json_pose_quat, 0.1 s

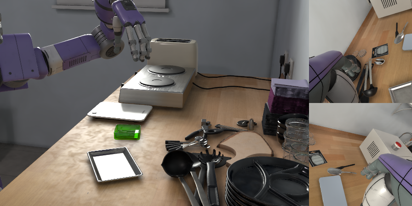R 458 72 1294, 0 0 -100, 100 0 0, 96, tips 15 -12 123, 21 106 124, 4 106 125, -13 107 122. L 367 417 1211, 0 0 -100, -100 0 0, 96, tips 15 12 123, 21 -106 124, 4 -106 125, -13 -107 122. Camera 1218 -45 1394, -80 52 -32, 54 84 2
{"right": {"position": [0.458, 0.072, 1.294], "rotation": [0.000, 0.707, 0.707, 0.000], "gripper": 0.096, "thumb": [0.015, -0.012, 0.123], "index": [0.021, 0.106, 0.124], "middle": [0.004, 0.106, 0.125], "ring": [-0.013, 0.107, 0.122]}, "left": {"position": [0.367, 0.417, 1.211], "rotation": [0.001, -0.707, 0.707, -0.001], "gripper": 0.096, "thumb": [0.015, 0.012, 0.123], "index": [0.021, -0.106, 0.124], "middle": [0.004, -0.106, 0.125], "ring": [-0.013, -0.107, 0.122]}}

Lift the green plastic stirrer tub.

{"right": {"position": [0.457, 0.072, 1.315], "rotation": [0.002, 0.707, 0.707, 0.001]}, "left": {"position": [0.367, 0.418, 1.210], "rotation": [0.000, -0.707, 0.707, 0.000]}}
